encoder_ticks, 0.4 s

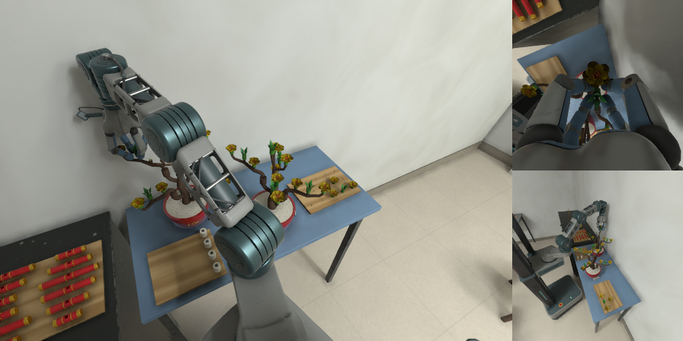R joints 30 -33 40 46 2 94 85, 682 -53 298, 0 0 -100, 12 -99 0, 22, tips 0 -21 157, 21 0 157, 0 21 157, -21 0 158. Torso joints 593. Base. Head -45 44. Camera -2 105 790, 51 -51 -69, -71 -71 0
2385,1668,2502,2572,2072,3119,3013,22,0,-21,157,21,0,157,0,21,157,-21,0,158,593,0,0,2048,1535,2548

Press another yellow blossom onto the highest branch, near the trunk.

2416,1633,2468,2575,2045,3108,3044,22,0,-20,157,20,0,158,0,21,157,-21,0,158,594,0,0,2048,1535,2548
